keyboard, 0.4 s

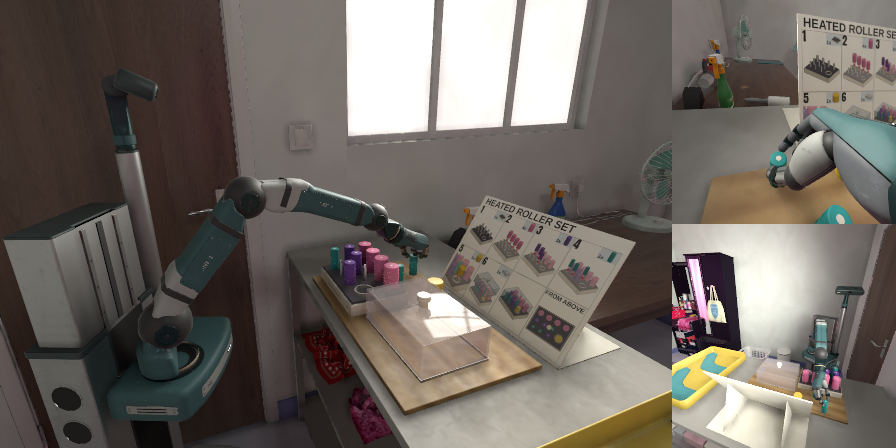R 235 471 1068, 12 82 56, 98 0 -21, 15, tips 15 26 124, 15 68 125, 6 43 74. Base. Camera 550, -1 32 95, 100 2 0

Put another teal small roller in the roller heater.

> f2 x1 thumb 0 1 0 index 0 0 1
